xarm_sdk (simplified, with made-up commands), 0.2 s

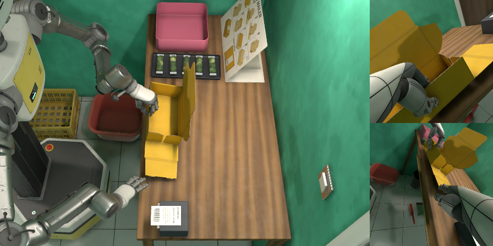R 465 -327 857, -2 -3 -100, 52 86 -4, 39, tips 30 105 101, 29 155 105, 5 165 110, -19 153 110. L 526 74 883, 8 -10 -99, -99 14 -10, 0, tips 17 -42 132, 23 -56 135, 6 -54 134, -11 -52 129. Base. Camera 668 -899 2418, 1 52 -85, 100 4 4
right.set_servo_cartesian([464.9, -326.8, 857.2, -177.7, -0.1, 148.9])
right.set_gripper_position(323)
right.move_thumb(30.4, 104.6, 101.1)
right.move_index(28.7, 154.9, 104.8)
right.move_middle(4.8, 165.5, 110.4)
right.move_ring(-18.6, 153.2, 109.6)
left.set_servo_cartesian([525.8, 73.7, 883.2, -174.4, -4.7, -98.4])
left.set_gripper_position(0)
left.move_thumb(17.3, -41.9, 132.5)
left.move_index(22.5, -56.4, 134.9)
left.move_middle(6.0, -54.0, 134.0)
left.move_ring(-10.9, -51.9, 129.4)
base.move(0.0, 0.0, 0.0)

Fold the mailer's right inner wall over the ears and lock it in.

right.set_servo_cartesian([472.4, -316.6, 829.6, -176.2, 0.0, 151.2])
right.set_gripper_position(325)
right.move_thumb(30.9, 104.6, 101.3)
right.move_index(29.3, 154.3, 104.0)
right.move_middle(4.8, 165.9, 109.7)
right.move_ring(-18.8, 156.0, 104.7)
left.set_servo_cartesian([526.6, 73.4, 892.0, -174.6, -5.7, -98.3])
left.set_gripper_position(5)
left.move_thumb(8.3, -64.8, 123.0)
left.move_index(21.6, -40.8, 127.3)
left.move_middle(5.7, -47.0, 130.6)
left.move_ring(-10.8, -48.9, 128.1)
base.move(0.0, 0.1, 0.0)
